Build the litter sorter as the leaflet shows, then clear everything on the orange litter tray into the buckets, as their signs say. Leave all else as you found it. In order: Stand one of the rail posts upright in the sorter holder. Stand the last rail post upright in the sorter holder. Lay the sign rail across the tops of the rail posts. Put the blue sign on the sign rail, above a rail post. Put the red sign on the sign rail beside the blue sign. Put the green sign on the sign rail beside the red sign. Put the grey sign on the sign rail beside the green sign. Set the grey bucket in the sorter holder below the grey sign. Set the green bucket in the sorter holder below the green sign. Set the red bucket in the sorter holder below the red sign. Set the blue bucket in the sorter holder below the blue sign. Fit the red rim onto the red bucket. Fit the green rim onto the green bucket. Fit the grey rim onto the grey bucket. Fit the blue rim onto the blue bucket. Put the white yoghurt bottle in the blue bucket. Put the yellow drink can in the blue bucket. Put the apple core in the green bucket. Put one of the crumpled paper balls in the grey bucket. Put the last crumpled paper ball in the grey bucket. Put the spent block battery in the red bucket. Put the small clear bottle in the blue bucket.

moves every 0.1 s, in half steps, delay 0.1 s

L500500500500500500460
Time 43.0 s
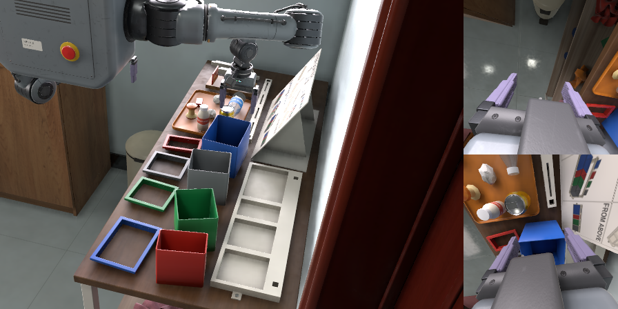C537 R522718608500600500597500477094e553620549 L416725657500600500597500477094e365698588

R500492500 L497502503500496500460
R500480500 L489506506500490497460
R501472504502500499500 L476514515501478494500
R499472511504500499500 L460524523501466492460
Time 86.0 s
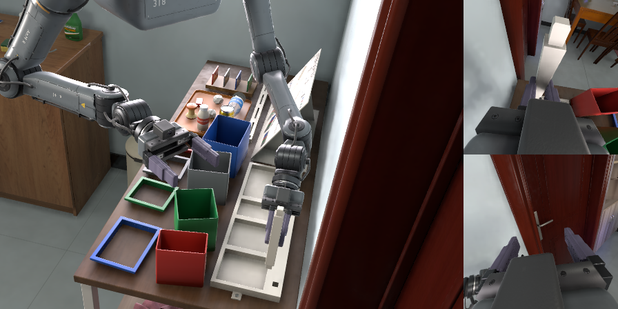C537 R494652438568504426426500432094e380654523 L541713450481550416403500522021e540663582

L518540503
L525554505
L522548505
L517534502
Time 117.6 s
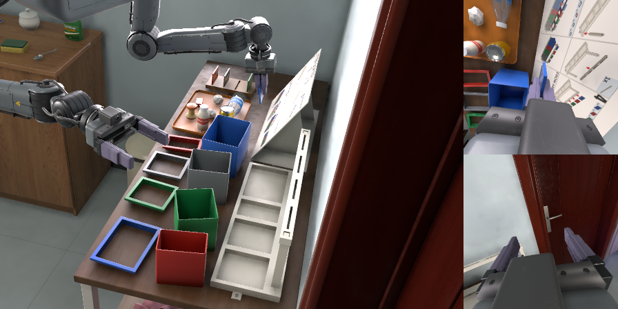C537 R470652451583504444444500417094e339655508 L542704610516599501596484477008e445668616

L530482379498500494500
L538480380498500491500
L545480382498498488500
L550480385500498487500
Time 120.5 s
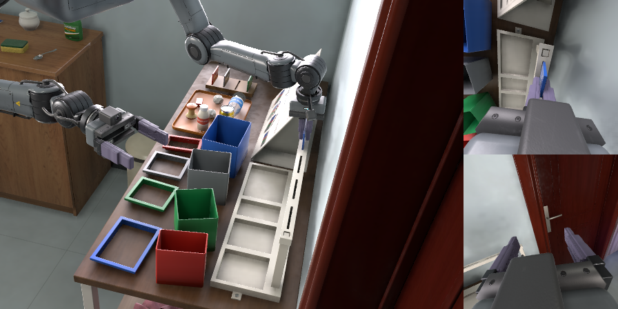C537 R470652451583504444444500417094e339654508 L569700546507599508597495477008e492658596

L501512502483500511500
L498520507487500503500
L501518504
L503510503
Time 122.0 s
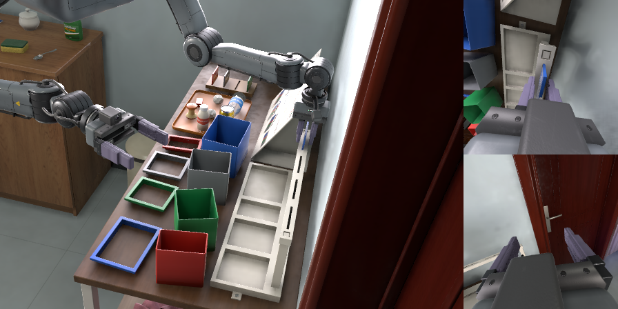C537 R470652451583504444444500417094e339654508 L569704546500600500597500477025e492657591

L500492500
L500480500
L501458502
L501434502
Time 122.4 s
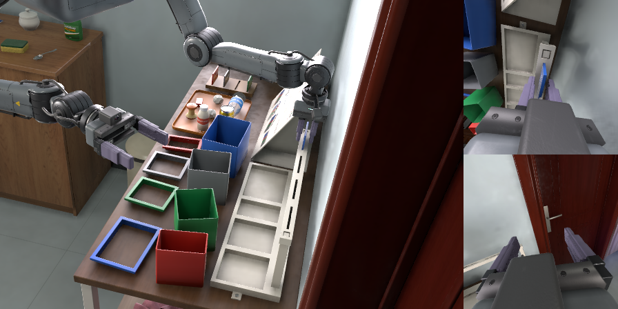C537 R470652451583504444444500417094e339654508 L569702546500600500597500477025e492657591

L498430507
L491446518
L480472542e482514523
L466498572
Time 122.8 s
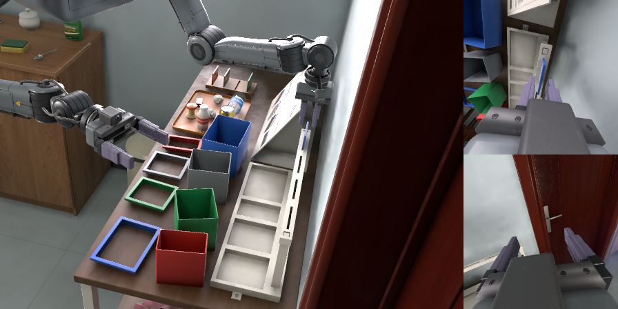C537 R470652451583504444444500417094e339654508 L568688548500600500597500477025e494656593

L454520595
L449532607
L450538612
L451540613
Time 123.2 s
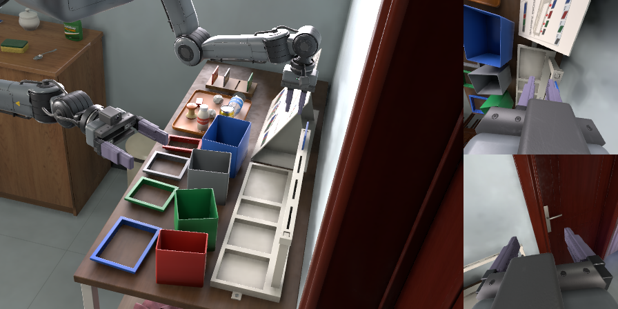C537 R470652451583504444444500417094e339654508 L559691567500600500597500477025e482663604

L453540612
L456540612
L457536614501502502503
L459534617
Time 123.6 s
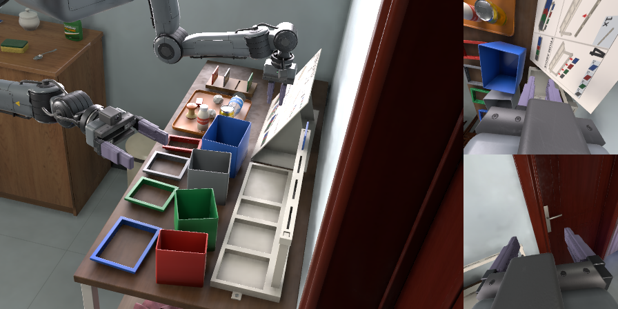C537 R470652451583504444444500417094e339654508 L549700592500600500597500477025e464667614

L461534619
L462532617502500499500
L463530619
L465528620
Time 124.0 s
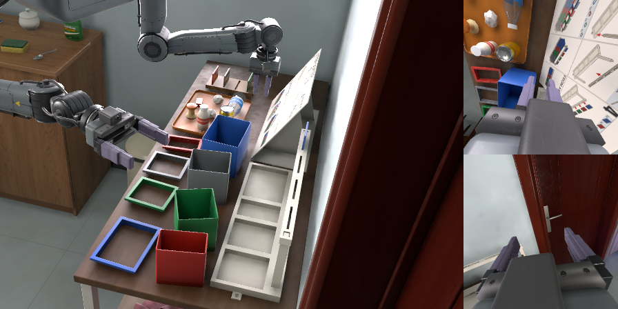C537 R470652451583504444444500417094e339654508 L540707619500600500597500476029e451668615

L468528621
L466528619
L463528619500502500500
L462526617
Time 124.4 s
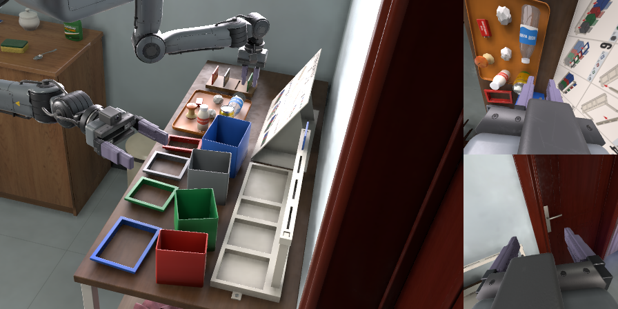C537 R470652451583504444444500417094e339654508 L532713645500600500597500476028e449668612

L462526617
L461526619
L458526618
L457526617
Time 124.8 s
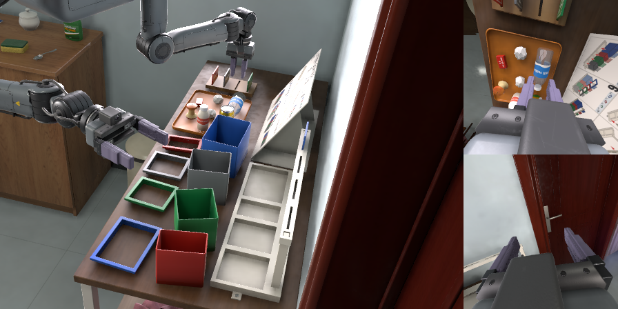C537 R470652451583504444444500417094e339654508 L523719672500600499597500475028e454668613

L455526615
L454526616
L456526610
L459524601502502499500
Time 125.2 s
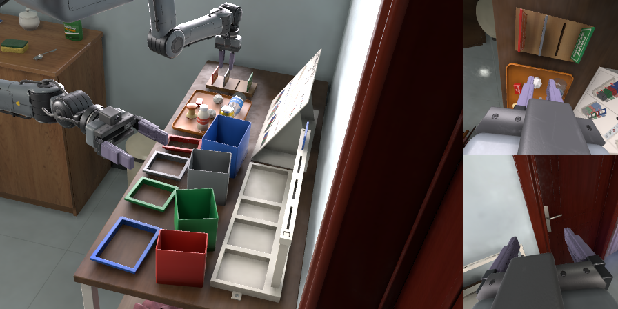C537 R470652451583504444444500417094e339654508 L512725698500600499597500475028e462667623

L468522581
L479520556
L490518532
L496514514
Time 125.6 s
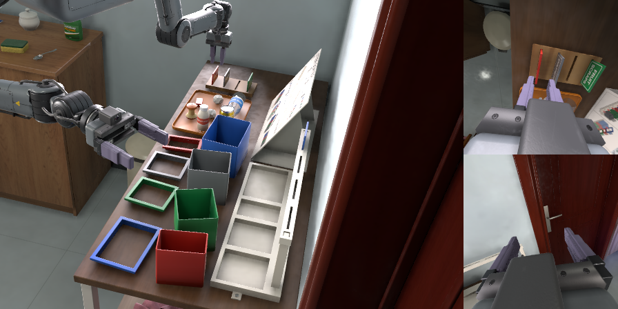C537 R470652451583504444444500417094e339654508 L504730716500600500597500474028e466664634

L500510503
L500506500
L502504499
hold
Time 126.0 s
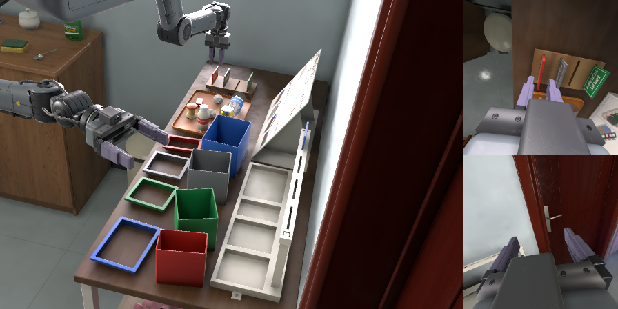C537 R470652451583504444444500417094e339654508 L503733718500600500597500474028e466663636

hold
L500500500
hold
L500504500
L500512500
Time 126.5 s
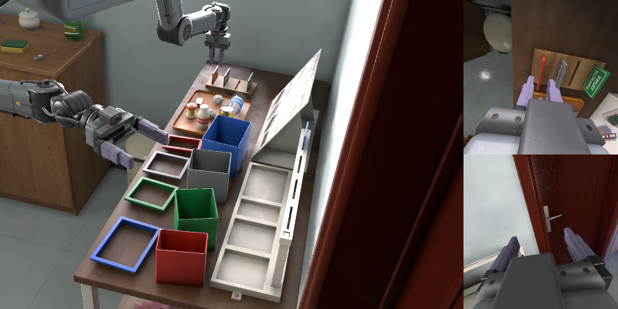C537 R470652451583504444444500417094e339654508 L503733718500600500597500474028e466663636

L500526500
L500544503
L498554501
L498554501
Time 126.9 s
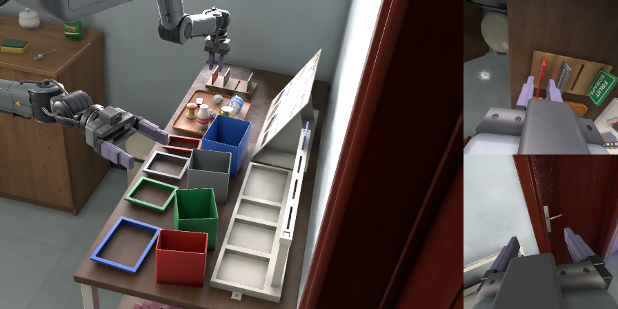C537 R470652451583504444444500417094e339654508 L503740718500600500597500474028e467663637

L500544500
L500530500
L500516500
hold
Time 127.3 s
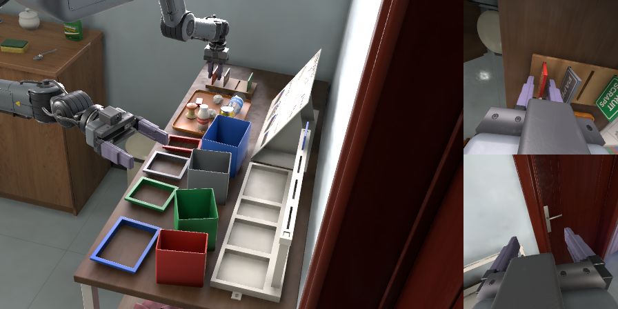C537 R470652451583504444444500417094e339654508 L503749718500600500597500474028e469661640

hold
L500500500500500500471
hold
hold
hold
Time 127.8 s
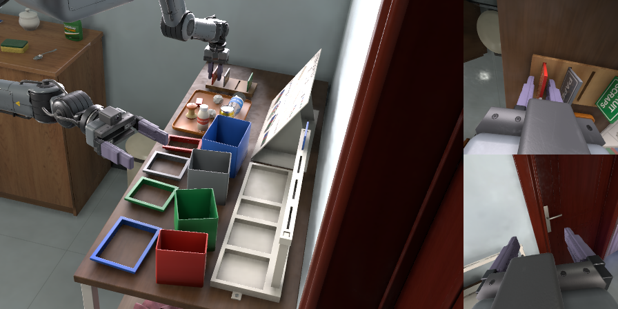C537 R470652451583504444444500417094e339654508 L503749718500600500597500474021e469661641

hold
hold
L500498500
L500488500
L500476500
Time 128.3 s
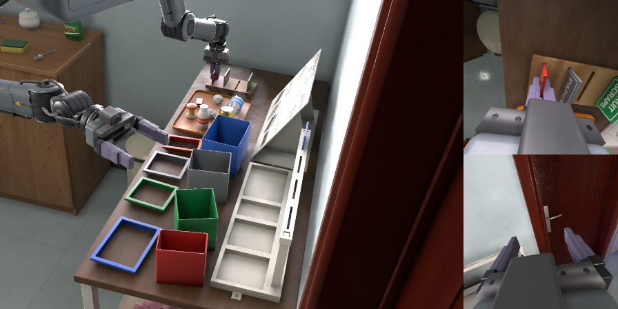C537 R470652451583504444444500417094e339654508 L503749718500600500597500474008e469661641

L500470500
L500472500
L500484500
hold
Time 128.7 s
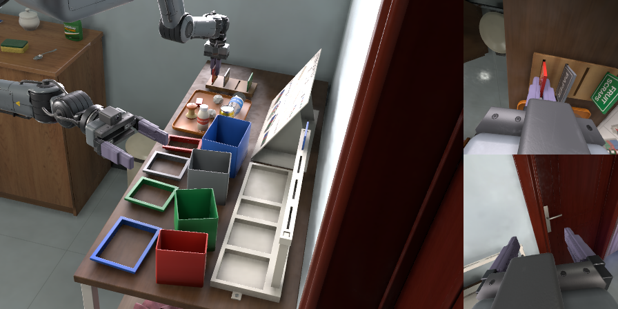C537 R470652451583504444444500417094e339654508 L503743718500600500597500474008e468662638

hold
L502486499
L504470492
L510454471
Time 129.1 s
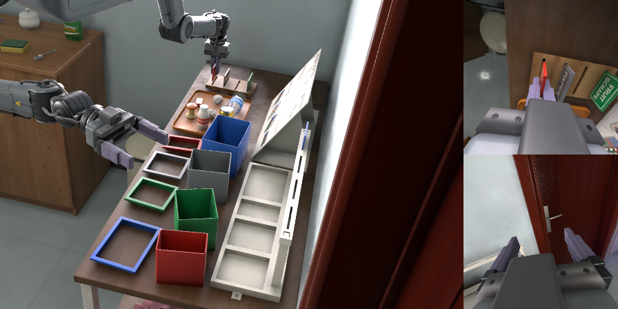C537 R470652451583504444444500417094e339654508 L503742718500600500597500474008e467663638

L516440448
L526438421
L530444402498500501500
L534452388
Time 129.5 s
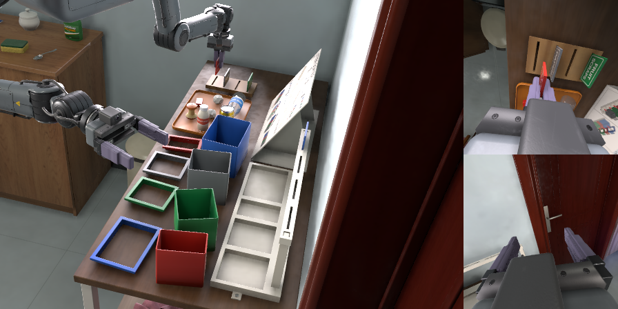C537 R470652451583504444444500417094e339654508 L507729707500600501597500474008e464666627

L536460384
L536466384
L536470384e462502454
L538472383e464500463
